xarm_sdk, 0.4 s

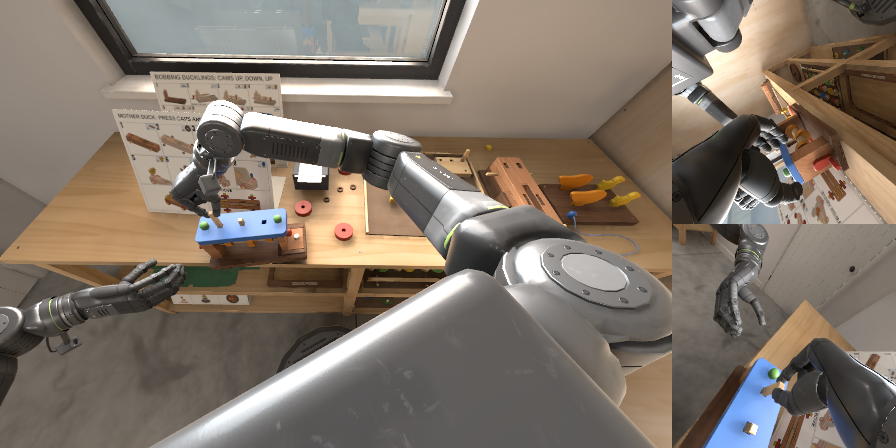R 471 85 181, 0 1 -100, 32 95 1, 0, tips 15 35 124, 16 54 126, 7 45 62, -11 43 56, -22 42 51. L 415 223 113, 70 -65 -31, 70 71 10, 59, tips 15 -10 124, 22 -84 125, 4 -84 125, -12 -85 122, -27 -86 109. Base. Head -27 55. Camera 65 -30 603, 49 -26 -83, -46 -89 1
right.set_servo_cartesian([471.0, 84.8, 181.0, 179.5, -0.4, 161.2])
right.set_gripper_position(1)
right.move_thumb(15.3, 34.7, 124.4)
right.move_index(16.1, 54.5, 126.1)
right.move_middle(6.6, 45.2, 62.4)
right.move_ring(-10.5, 42.8, 56.0)
right.move_little(-21.9, 41.7, 50.5)
left.set_servo_cartesian([415.4, 222.5, 113.2, 162.3, 71.2, 118.5])
left.set_gripper_position(525)
left.move_thumb(14.6, -9.7, 124.1)
left.move_index(21.5, -84.1, 125.0)
left.move_middle(4.3, -83.9, 124.9)
left.move_ring(-12.4, -85.0, 121.5)
left.move_little(-27.2, -86.4, 109.1)
base.move(0.0, 0.0, 0.0)
head.move(-27.2, 55.5)

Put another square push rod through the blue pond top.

right.set_servo_cartesian([470.2, 85.0, 163.3, 179.7, -0.2, 159.1])
right.set_gripper_position(15)
right.move_thumb(15.3, 33.7, 124.4)
right.move_index(16.1, 55.7, 126.2)
right.move_middle(6.6, 44.4, 62.8)
right.move_ring(-9.9, 42.2, 55.8)
right.move_little(-21.1, 41.0, 51.2)
left.set_servo_cartesian([415.4, 222.6, 113.2, 162.0, 71.2, 118.2])
left.set_gripper_position(526)
left.move_thumb(14.9, -10.3, 124.7)
left.move_index(21.4, -83.6, 125.4)
left.move_middle(4.3, -83.8, 125.0)
left.move_ring(-12.4, -84.8, 121.5)
left.move_little(-27.1, -86.4, 109.1)
head.move(-27.3, 55.4)
